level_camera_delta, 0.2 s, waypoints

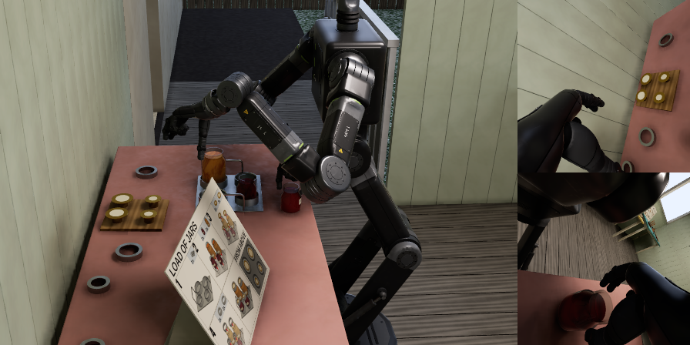R 107 948 1820, -8 95 -32, 85 -10 -52, 66, tips 15 6 125, 23 88 125, 6 87 126, -10 40 66, -21 39 59. L -182 696 1563, -32 94 -11, 74 18 -65, 96, tips 15 12 123, 23 -106 124, 6 -106 125, -10 -40 66, -21 -39 60. Base. Camera 1026, 0 44 90, 100 -1 0

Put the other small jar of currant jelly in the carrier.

R500500500500500500493t500505500i500494500m500494500r500500500l500500500 L500500500t500500500i499500500m500500500r500500500l500500500 B500500500
